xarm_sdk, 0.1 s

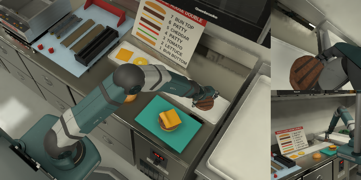R 658 -279 92, 2 -1 -100, 89 -45 3, 95, tips 15 -8 124, 21 102 126, 4 103 125. Base. Camera -46 -446 1207, 42 35 -84, 61 -79 -3
arm.set_servo_cartesian([657.5, -278.9, 91.6, 178.4, -0.1, 63.5])
arm.set_gripper_position(843)
arm.move_thumb(14.6, -7.9, 124.0)
arm.move_index(21.4, 101.6, 125.6)
arm.move_middle(4.1, 102.9, 125.2)
base.move(0.0, 0.0, 0.0)

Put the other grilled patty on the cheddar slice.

arm.set_servo_cartesian([624.5, -261.6, 96.5, 178.7, -0.1, 63.5])
arm.set_gripper_position(711)
arm.move_thumb(14.7, -2.0, 125.2)
arm.move_index(21.2, 98.0, 126.6)
arm.move_middle(4.1, 101.1, 126.0)
